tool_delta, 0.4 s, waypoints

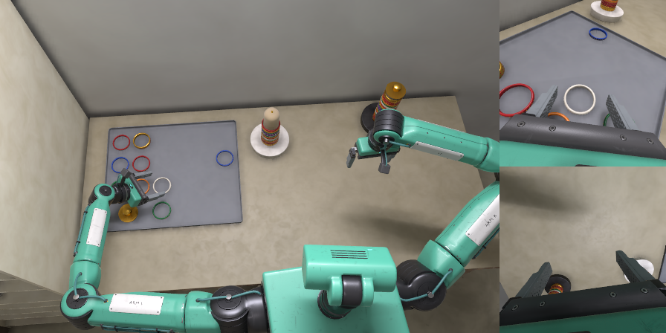R 357 1210 566, 0 100 0, -99 0 -15, 110. L -343 1466 594, 67 58 46, 56 1 -83, 84. Base. Camera 2281, 0 91 41, 100 0 0

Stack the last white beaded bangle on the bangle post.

R500500500 L487499534 B500500500
